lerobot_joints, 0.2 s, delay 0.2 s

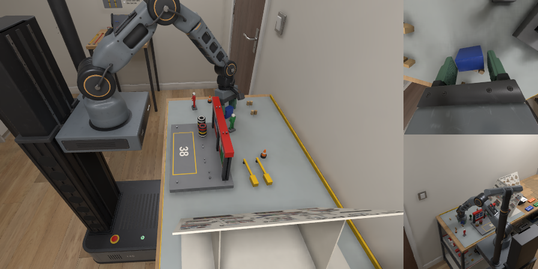R joints -19 44 97 -16 37 83, 537 131 49, 10 -13 -99, -78 -62 0, 62. Torso joints 572. Base. Camera 375 -661 609, 4 74 -67, 100 -5 1
{"j1.pos": -18.9, "j2.pos": 44.4, "j3.pos": 96.8, "j4.pos": -15.6, "j5.pos": 36.7, "j6.pos": 82.8, "grip.pos": 66, "t1.pos": 571.6, "forward.pos": 0.0, "left.pos": 0.0, "turn_left.pos": 0.0}

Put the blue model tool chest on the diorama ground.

{"j1.pos": -18.8, "j2.pos": 44.9, "j3.pos": 96.7, "j4.pos": -15.7, "j5.pos": 36.2, "j6.pos": 82.7, "grip.pos": 66, "t1.pos": 571.6, "forward.pos": 0.1, "left.pos": 0.0, "turn_left.pos": 0.0}
